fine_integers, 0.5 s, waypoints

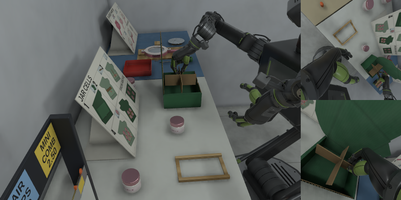R 426 -258 926, 5 -2 -100, 96 -26 5, 0, tips 15 41 125, 24 54 125, 5 55 125, -10 43 56, -22 42 51. L 395 189 1046, 0 -97 -25, -36 -24 90, 72, tips 15 -3 125, 24 -90 125, 6 -90 125, -10 -40 66, -21 -39 60. Base. Camera 749 700 1453, -15 -82 -56, -97 22 -7
42608,-25789,92551,24574,18808,365,0,1472,4122,12450,2422,5445,12509,527,5500,12520,-990,4296,5586,-2182,4192,5078,39511,18870,104562,18050,-3393,2638,7195,1481,-337,12452,2369,-9031,12518,610,-9033,12529,-1005,-4022,6604,-2147,-3864,5989,0,0,0

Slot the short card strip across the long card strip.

42658,-25841,87547,24579,18801,371,0,1512,5212,12061,2302,4930,12311,578,4972,12297,-1002,4320,5575,-2113,4111,5145,39524,18863,104554,18045,-3388,2631,7224,1479,-367,12454,2367,-9050,12516,607,-9052,12530,-1010,-4028,6603,-2120,-3860,5998,18,11,3
